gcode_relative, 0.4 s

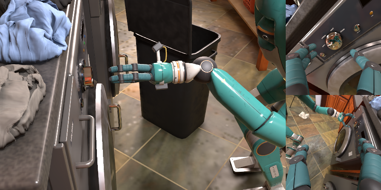R 499 -170 1036, 3 84 -55, 90 22 37, 126, tips 0 -75 146, 12 74 147, -12 74 147. L 667 282 884, 100 0 -1, 0 -73 -68, 88, tips 0 53 146, 12 -52 147, -12 -52 147. Camera 665 1019 1385, -7 -79 -61, -99 10 -2

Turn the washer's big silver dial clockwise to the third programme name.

T2 G91 G1 X12.7 Y-2.0 Z0.9 A0.0 B0.0 C0.0 S71.5
T2 M100 (thumb) 0.0 -9.7 0.0
T2 M100 (index) 0.0 10.6 0.1
T2 M100 (middle) 0.0 9.8 0.0
